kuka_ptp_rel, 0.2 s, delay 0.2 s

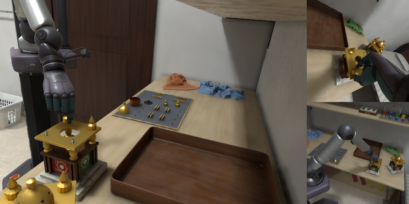R joints 15 42 19 97 -62 11 53, 641 7 173, 0 0 -100, 100 0 0, 10, tips 13 29 124, 16 64 126, 6 45 69, -10 42 62, -22 40 56. Torso joints 735. Camera 1263 -113 472, -77 52 -37, 53 84 8

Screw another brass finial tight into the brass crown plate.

GRIP(16.4)
SET_thumb({thumb_x -5.4, thumb_y 0.2, thumb_z 0.0})
SET_index({index_x 5.8, index_y 0.0, index_z 0.0})
